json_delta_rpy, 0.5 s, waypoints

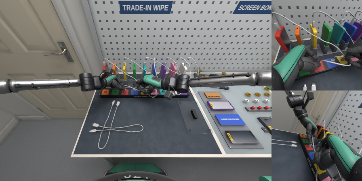R 485 -23 83, 11 51 -85, 55 68 48, 0, tips 17 39 107, 19 52 108, 7 45 62, -10 43 56, -22 42 51. L 519 74 64, 1 -61 -79, -100 -4 2, 0, tips 16 -42 124, 17 -52 125, 6 -45 63, -10 -43 56, -22 -42 51. Base. Head 0 43. Camera 115 0 490, 67 0 -74, 0 -100 0

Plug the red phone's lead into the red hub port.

{"right": {"position": {"x": 1.7, "y": 0.2, "z": -0.7}, "rotation": {"roll": 0.0, "pitch": 0.1, "yaw": 0.0}, "thumb": {"thumb_x": 1.0, "thumb_y": 3.0, "thumb_z": -2.0}, "index": {"index_x": 1.0, "index_y": -2.0, "index_z": -2.0}, "middle": {"middle_x": 0.0, "middle_y": 0.0, "middle_z": 2.0}, "ring": {"ring_x": 0.0, "ring_y": -1.0, "ring_z": 1.0}, "little": {"little_x": 1.0, "little_y": -1.0, "little_z": 1.0}}, "left": {"position": {"x": -1.6, "y": 0.6, "z": -4.4}, "rotation": {"roll": 0.8, "pitch": 1.0, "yaw": 0.1}, "thumb": {"thumb_x": -0.3, "thumb_y": -11.3, "thumb_z": -3.7}, "index": {"index_x": 1.2, "index_y": 9.5, "index_z": -3.6}, "middle": {"middle_x": -0.1, "middle_y": 0.1, "middle_z": 0.5}, "ring": {"ring_x": 0.0, "ring_y": 0.0, "ring_z": -1.0}, "little": {"little_x": 0.3, "little_y": 0.0, "little_z": -0.1}}, "base": {"forward": -0.1, "left": 0.0, "turn_left": 0.0}}
